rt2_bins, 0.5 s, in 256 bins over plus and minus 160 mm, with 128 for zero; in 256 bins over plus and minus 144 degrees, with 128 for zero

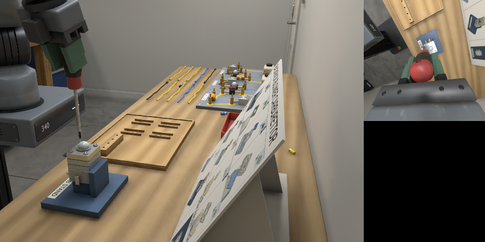R 386 -260 1093, 10 30 -95, 95 -30 0, 32. Base. Camera 707 -832 1221, -18 92 -36, 98 20 1

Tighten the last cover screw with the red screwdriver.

0 128 128 120 128 128 128 255 128 128 128
